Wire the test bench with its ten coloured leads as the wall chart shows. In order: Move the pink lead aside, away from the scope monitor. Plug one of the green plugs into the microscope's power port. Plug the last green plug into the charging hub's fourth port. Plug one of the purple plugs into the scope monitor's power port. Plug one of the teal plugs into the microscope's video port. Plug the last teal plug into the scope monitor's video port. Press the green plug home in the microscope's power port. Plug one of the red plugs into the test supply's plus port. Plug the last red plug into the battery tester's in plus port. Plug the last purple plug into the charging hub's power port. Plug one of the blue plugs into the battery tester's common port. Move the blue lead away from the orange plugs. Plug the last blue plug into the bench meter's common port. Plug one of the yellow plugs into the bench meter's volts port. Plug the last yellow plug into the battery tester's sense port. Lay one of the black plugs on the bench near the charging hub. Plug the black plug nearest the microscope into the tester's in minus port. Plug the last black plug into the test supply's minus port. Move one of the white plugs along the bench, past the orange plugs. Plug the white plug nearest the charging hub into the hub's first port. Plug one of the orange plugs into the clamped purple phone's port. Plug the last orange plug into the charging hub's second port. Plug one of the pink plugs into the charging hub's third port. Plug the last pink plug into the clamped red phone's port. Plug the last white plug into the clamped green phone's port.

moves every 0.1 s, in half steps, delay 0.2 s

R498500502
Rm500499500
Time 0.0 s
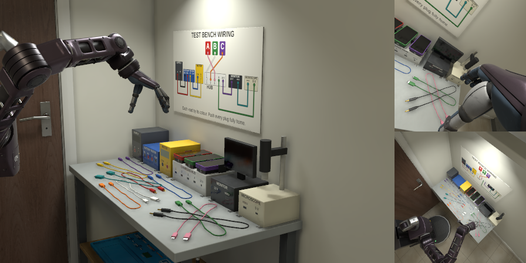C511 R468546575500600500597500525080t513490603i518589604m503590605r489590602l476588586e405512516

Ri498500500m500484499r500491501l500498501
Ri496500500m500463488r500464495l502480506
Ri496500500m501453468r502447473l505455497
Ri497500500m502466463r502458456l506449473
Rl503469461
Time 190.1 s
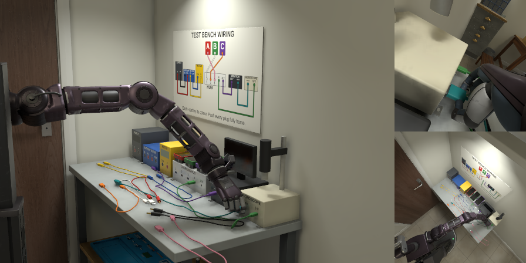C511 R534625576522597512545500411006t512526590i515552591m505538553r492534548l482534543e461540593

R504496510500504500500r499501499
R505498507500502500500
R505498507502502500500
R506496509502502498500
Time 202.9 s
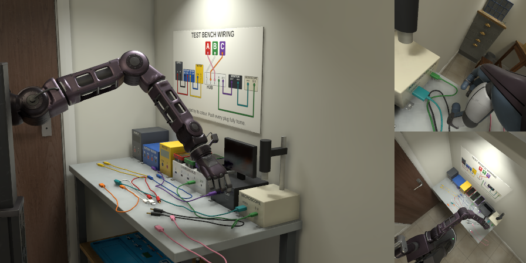C511 R522606569522597513552500414017t514518590i514560592m505536562r492534555l482533550e453517599

R500484514500494498500
R506466537501484492500
R509446565502472486500
R504426599503458481500
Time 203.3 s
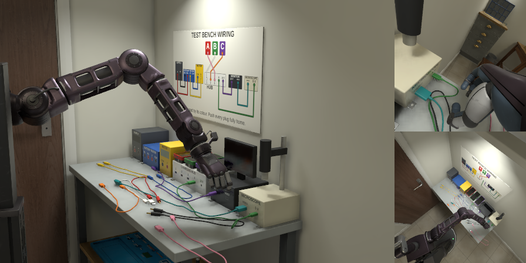C511 R522604570522597514554500416017t514518590i514560592m505536562r492534555l482533550e453516600

R492414631502446477500
R470414661500436478500
R440422687498424478500
R404444701495416483500
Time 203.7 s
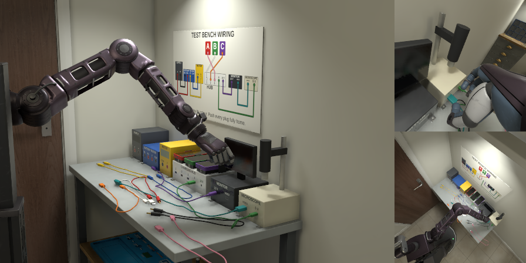C511 R523591589528593522574493433017t514518590i514560592m505536562r492534555l482533550e444509609

R368472701492410487500
R331502689491406493500e366516583
R306532660488408500500e364534574
R292560624483412507500e366548561
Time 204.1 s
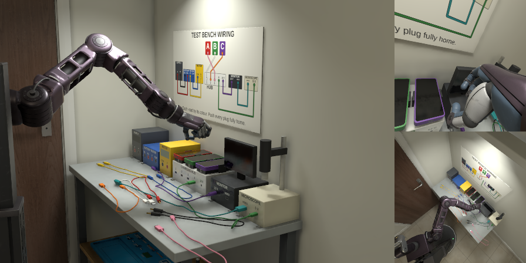C511 R505579629524591534597480485017t514518590i514560592m505536562r492534555l482533550e420504627

R297574581482422513500e380556545
R309578544483430517500e392560532
R334570516485442517500e412554519
R370556498486456514500e435542509
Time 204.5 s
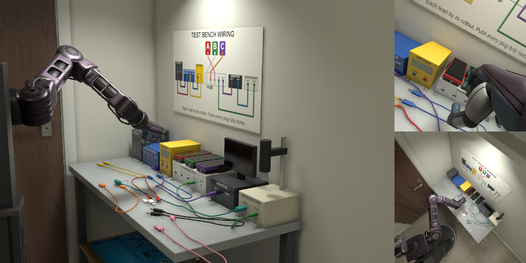C511 R458592656497595530585487551017t514518590i514560592m505536562r492534555l482533550e391514640

R413538490490472512500e458528503
R454520492495486507500e480516501
R485506494499494504500e498506500
hold
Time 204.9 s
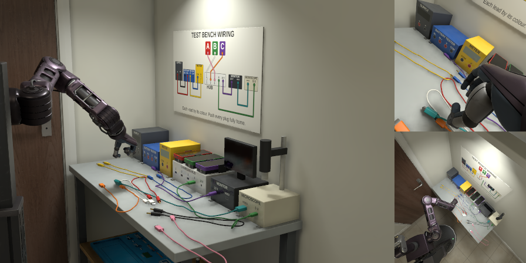C511 R433603656482597518569499573017t514518590i514560592m505536562r492534555l482533550e375523643

hold
hold
hold
hold
hold
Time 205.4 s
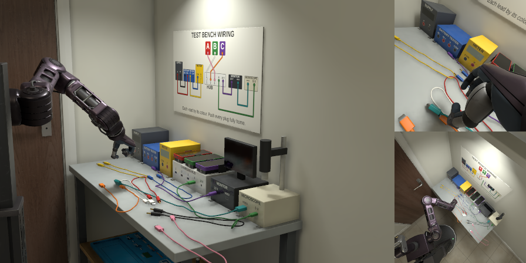C511 R433603655481597518568500574017t514518590i514560592m505536562r492534555l482533550e375524643

R500498498
R499498496
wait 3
R498534498i500501500
R498568498500502498500
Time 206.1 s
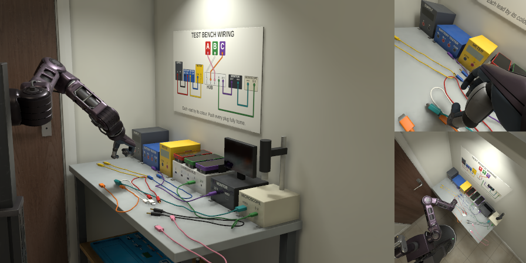C511 R433603655481597518568500574017t514518590i514560592m505536562r492534555l482533550e375524643

R500586500e511574514
R500580500
R499550496
hold
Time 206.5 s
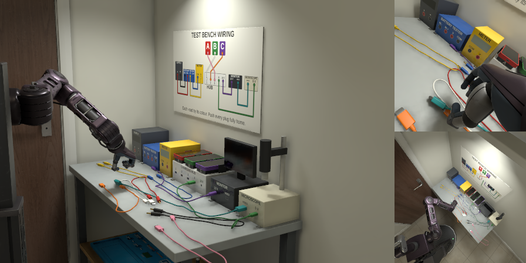C511 R433614655482597517568500573017t514518590i514561592m505536562r492534555l482533550e376534645

hold
hold
hold
R477496506490502512500t499490502i499511503
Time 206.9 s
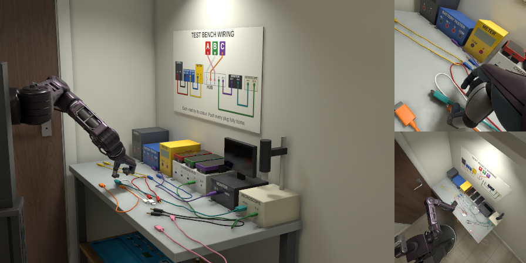C511 R433621655482597518568500573017t514518590i514561592m505536562r492534555l482533550e377540645

R457492511481504519500t499485509i499518512
R465490510484502515500t499483513i499517513
R486494502t500487511
Rt500493505i500503502
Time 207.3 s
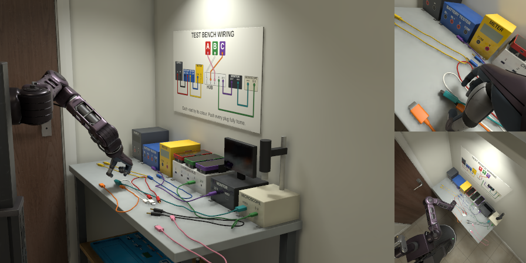C511 R428620656474596510569511571036t513507597i512576601m505536562r492534555l482533550e375535645

hold
R498498498
Rt499499500
hold
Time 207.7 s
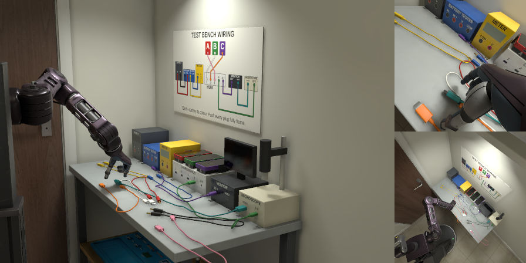C511 R427620657473596509569513571049t513498605i512582605m505536562r492534555l482533550e375533645

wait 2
R498500498498500502500
R486506502495502507500
R477514506489502510500
R480518503491502508500
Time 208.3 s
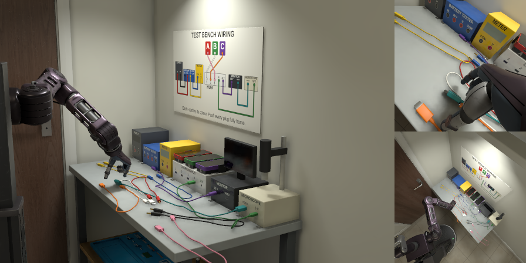C511 R427620657472596508569514571050t512497605i512582605m505536562r492534555l482533550e375533645

R490520500
R493514493
R488504488
R485500484
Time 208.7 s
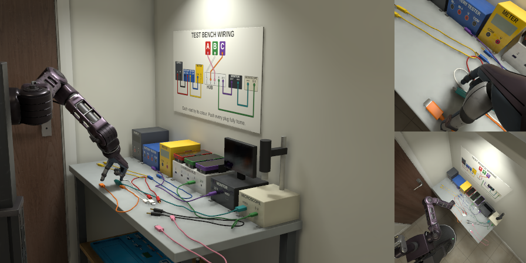C511 R423623657468595504569521570050t512497605i512582605m505536562r492534555l482533550e375533645

R485500484e496498499
R485500484
R486496486t500501499i500497498
R490482491t501506495i500489488
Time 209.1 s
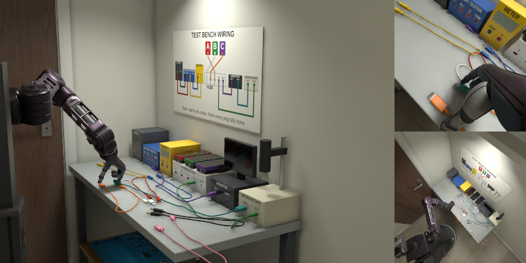C511 R421624655468595504569521570050t512497605i512582605m505536562r492534555l482533550e373534644

R497472494502498500500t501510489i501488486
R516478497505492495500t500511487i501491489
R532490499511484490500t500510490i501491496
R542498499514480487500t500510495i500497499e532534509
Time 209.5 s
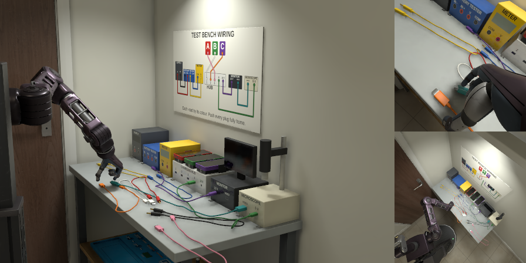C511 R419621653468595504569520570037t513504600i513570595m505536562r492534555l482533550e371531644

R542500499516480487500t500504498i500495500e546526508
R540500497516482487500t500504500e558510506
R534500498514484489500e560502504
R520500499509490494500e541502501
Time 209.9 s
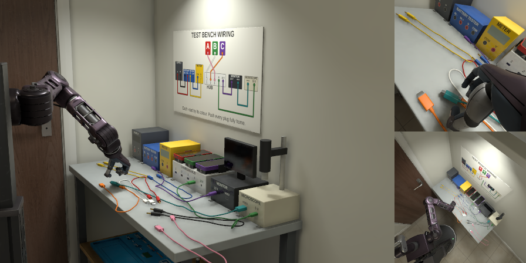C511 R427620653474596509560509579022t513515590i513564591m505536562r492534555l482533550e377536645

R508498499
Rt501502499i501495499m500500499
R498498498502500500500t501501500i500499500m499500500
Rt501503499i501495499m500500499
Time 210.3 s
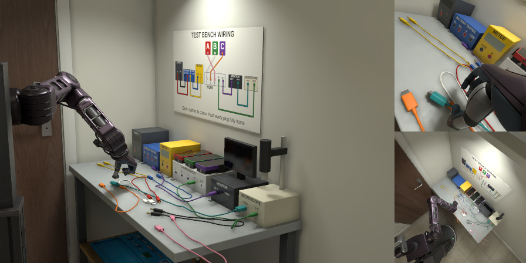C511 R433621654478597514554501584019t513517591i514561591m505536562r492534555l482533550e385536646

Rt500499500i500502500m500500501
Rt500499500
R487494494494502503500t499490502i498514503e500478498
R463484484485504509500t499485509i498520512e497444492
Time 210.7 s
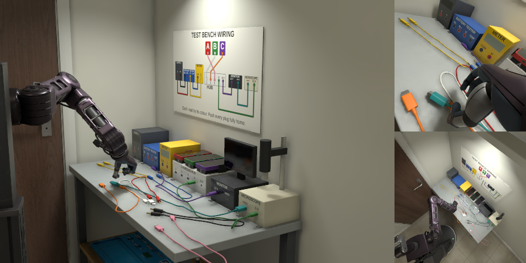C511 R433621654478596514554500584015t514519590i514557591m505536562r492534555l482533550e386537646

R458480481483504509500t499483512i499517513e494442489
R476486488491502506500t500487511e495468495
Ri501503503
Rt500497502
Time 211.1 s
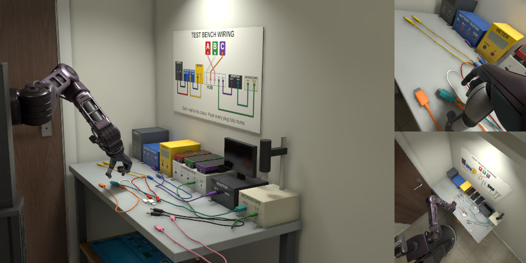C511 R428619652475596509555507583036t513508597i512576600m505536563r492534555l482533550e385528645

Ri500501500
hold
hold
hold
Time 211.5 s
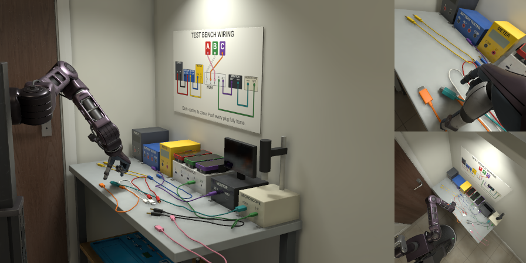C511 R426618651473596506556510582049t513497605i513582605m505536563r492534555l482533550e384527645

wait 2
R487496494496502503500
R467488485489504508500
R461488482486504511500
R469502485489504508500
R484516490492502503500
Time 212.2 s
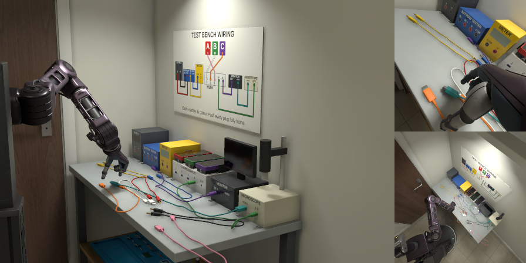C511 R425617650472596505556512582049t513497605i513582605m505536563r492534555l482533550e382525644

R493520495
R498518498
R498514498
R500510498
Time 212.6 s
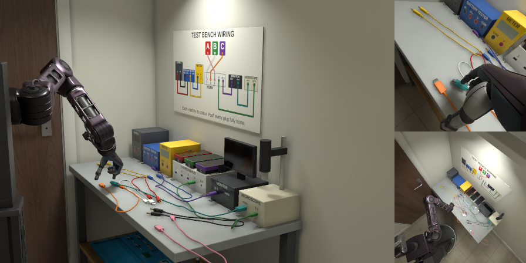C511 R419619647468595498557521579049t513497605i513582605m505536563r492534555l482533550e380525644

R500508498
R500510498
R498512500
R495508497
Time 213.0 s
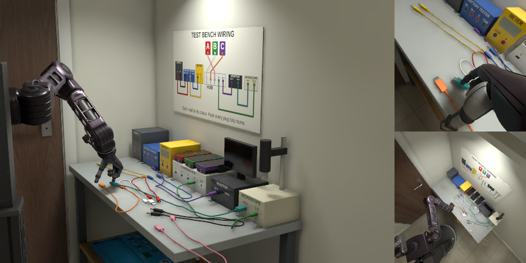C511 R419621647468595498557521579049t513497605i513580605m505536563r492534555l482533550e380528644

R493504493
R492506491
R490504491i500498501
R490496491498500502500t500504497i499491495
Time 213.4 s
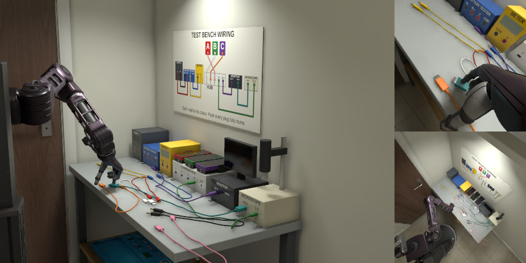C511 R419623647468595499557520579050t513497605i513583605m505536563r492534555l482533550e380529645

R493482493t500509492i500484487e505476495
R506476499502502500500t499511486i500487487
R521484503509504492500t500510489i501491492
R532496507514506489500t500509493i501492498
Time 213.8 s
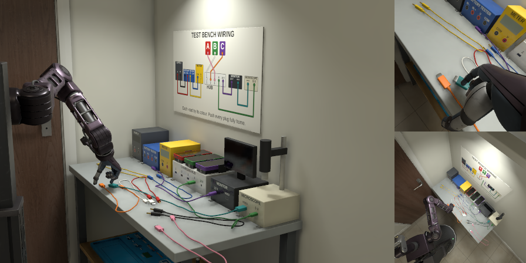C511 R418622646468595499557521579040t513502602i512573600m505536563r492534555l482533550e379528644

R536502508516508487500t501509498i501495500
R536502508516510487500t501505499i501496500
R534500507514508487500i500498500
R525500504511506490500
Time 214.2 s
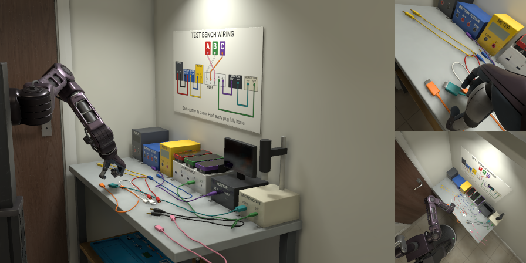C511 R424620647474596508562510578022t513515591i514563592m505536563r492534555l482533550e381530645

Rt500501500
Rt499499500i500498499m500500499
R498500498502500500500t500504499i501494498m500500498r500500498l500500499
Rt500501500i500501500m500500499r499500500l500500501
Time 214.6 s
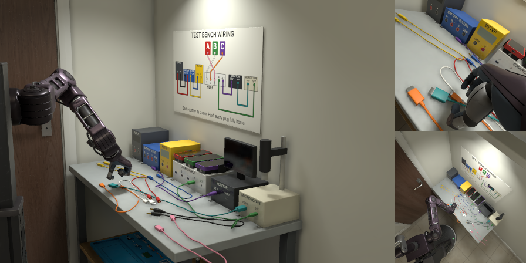C511 R429620649480597516565501576019t514517590i514561592m505536563r492534555l482533550e382534645

Rm500500501r500500501l500500501
R500498498500498500500t500494500i499508501m500500501e508492501
R503498504500490500500t499486505i499516508e526484500
R508500509500484500500t499484511i499520514e542484497
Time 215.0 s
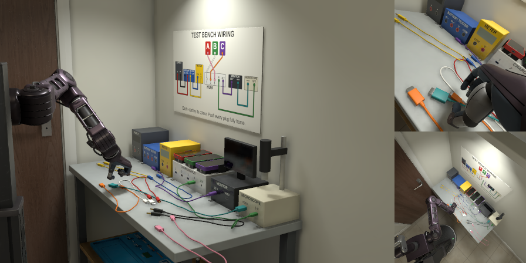C511 R429621649480597517565500576016t514519590i514560591m505536562r492534555l482533550e382534646

R505500507500488500500t501484512e530490497
Rt500491508
hold
Rt499499501
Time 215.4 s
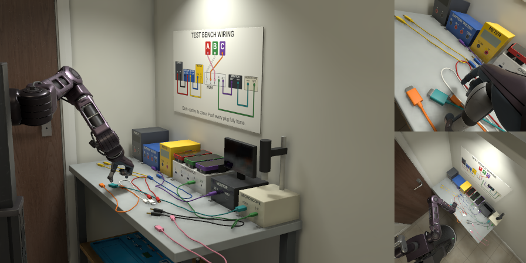C511 R431621650479597515559500581044t513502601i512582604m505536562r492534556l482533550e388532645

R500498498
R498502500t500504498i500493494
R494506503t501510491i500488486
R490508504502498500500t500511487i500490487
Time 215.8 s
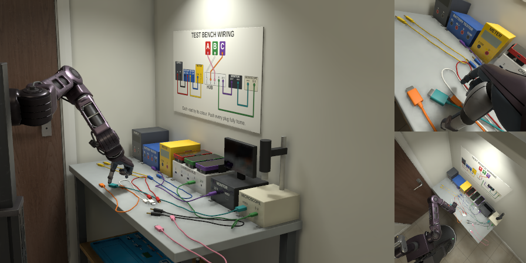C511 R430621651479597515559500581048t513498604i513582605m505536562r492534556l482533550e388531645

R488510504t500509489i501492492
R489510506t500508494i501491498
R491510506t500508498i500495500
R491510506t500504499i500499500
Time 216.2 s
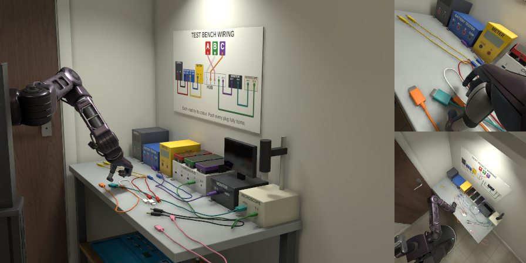C511 R429622651479597515558500581029t513510593i513568592m505536562r492534556l482533550e387533645

R490512504t500505498i501496498m500500499r500500499l500500499
R490512504t500501500i500498500m500501500r499500500
R492512503m500500501
R494512503500498500500t501504499i501493498m500500499r500500499
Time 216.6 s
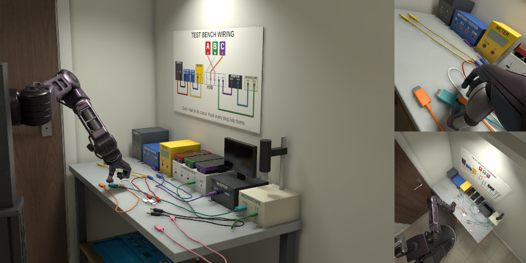C511 R427625653479597515558500581019t513517590i514562591m505536562r492534555l482533550e385535646

R494514501t501500500i500499500m500499500r501500500l501500500
R496514501t500499500i500502500
R498514498m500500501r500500501e506512501
R498514498e512510500
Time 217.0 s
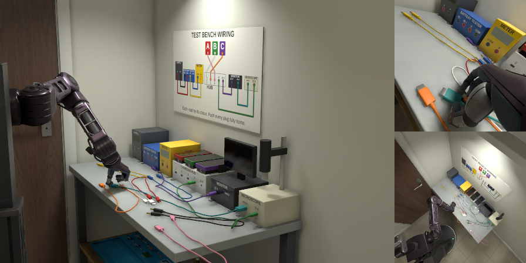C511 R426628654479597515558500582014t514520590i514557590m505536562r492534555l482533550e385538646

R500514498e510510500
R500510498e504514499
R498504498
Ri500500501
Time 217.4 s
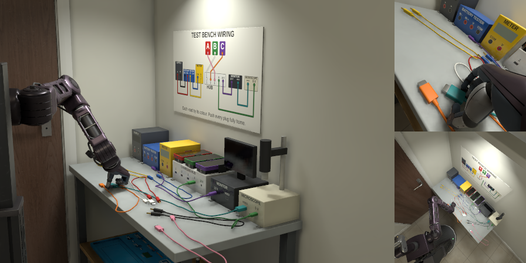C511 R426631654479597515558500582018t514518590i514561591m505536563r492534556l483533550e386540646

hold
Rt500504501i500496501
hold
Ri500495500
Rt500503500i500495500
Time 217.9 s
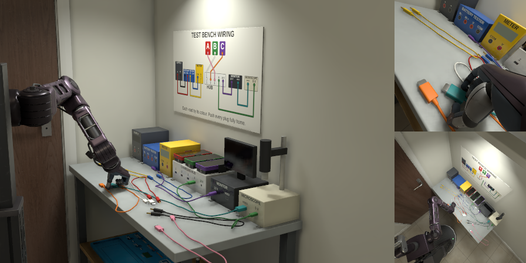C511 R426631654479597515558500582016t514519590i514560591m505536563r492534556l483533550e386540646

Ri501495500
Rt500499500i501495500
Rt499497500i500495500
Ri500495500
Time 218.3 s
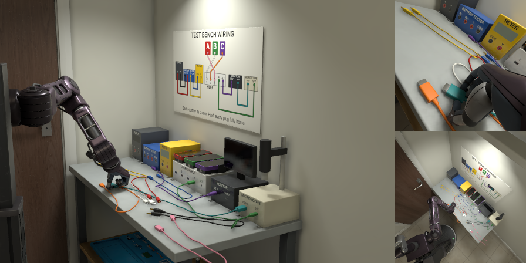C511 R426631654479597515558500582011t514522590i514555591m505536563r492534556l483533550e386540646

Rt500500501i500499500
Rt500508499i501493497m500500498r500500499l500500499
Rt502517495i503487492m500500497r500500497l500500498
Rt502521490i504482488
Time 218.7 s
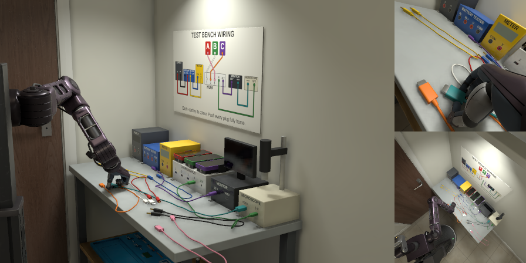C511 R426631654479597515558499582011t514520590i515552591m505536563r492534556l483533550e386540646

Rt502521490i503482488m500500497r500500497l500500498
Rl501500498
Ri503481488m500500497r500500498
Rr500500498l500500498
